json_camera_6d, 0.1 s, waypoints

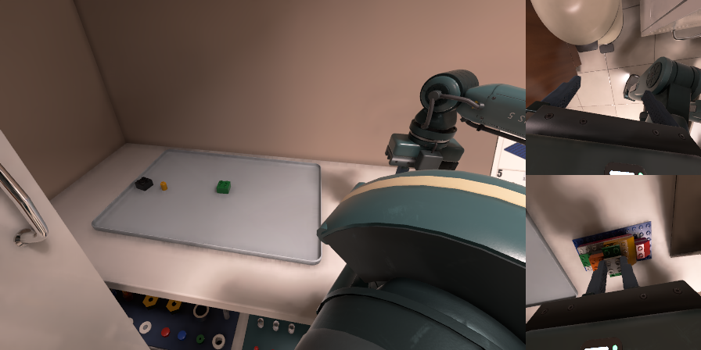R 299 35 514, 0 81 58, 98 12 -16, 24. L -262 691 204, -8 86 50, 53 -38 75, 110. Base. Head -50 36. Camera 1209, 0 -81 -58
{"right": {"position": [0.299, 0.035, 0.514], "rotation": [0.202, -0.570, 0.797, 0.979, 0.117, -0.164], "gripper": 0.024}, "left": {"position": [-0.262, 0.691, 0.204], "rotation": [-0.843, -0.325, 0.429, 0.532, -0.383, 0.755], "gripper": 0.110}, "base": [0.000, 0.000, 0.000], "head": [-0.872, 0.623]}

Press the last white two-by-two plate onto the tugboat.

{"right": {"position": [0.300, 0.047, 0.523], "rotation": [0.210, -0.561, 0.800, 0.978, 0.115, -0.176], "gripper": 0.014}, "left": {"position": [-0.262, 0.690, 0.205], "rotation": [-0.843, -0.333, 0.422, 0.530, -0.382, 0.757], "gripper": 0.110}, "base": [0.000, 0.000, 0.000], "head": [-0.854, 0.625]}
